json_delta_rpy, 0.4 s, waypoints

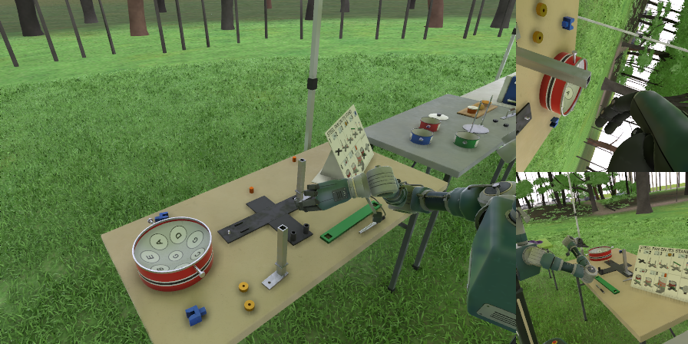R 544 -31 255, 87 -25 -42, 27 96 0, 53, tips 15 13 125, 24 81 125, 6 81 126, -10 40 66, -22 39 60. Base. Camera 246 694 822, 47 -71 -52, -84 -54 -1

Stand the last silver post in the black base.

{"arm": {"position": {"x": -39.4, "y": 96.7, "z": -41.1}, "rotation": {"roll": 1.1, "pitch": 3.5, "yaw": 1.8}, "thumb": {"thumb_x": 0.1, "thumb_y": 0.1, "thumb_z": 0.0}, "index": {"index_x": 0.0, "index_y": -0.1, "index_z": 0.3}, "middle": {"middle_x": 0.0, "middle_y": 0.1, "middle_z": 0.0}, "ring": {"ring_x": 0.0, "ring_y": 0.1, "ring_z": 0.0}, "little": {"little_x": 0.1, "little_y": 0.1, "little_z": -0.3}}, "base": {"forward": 0.1, "left": 0.1, "turn_left": 0.0}}
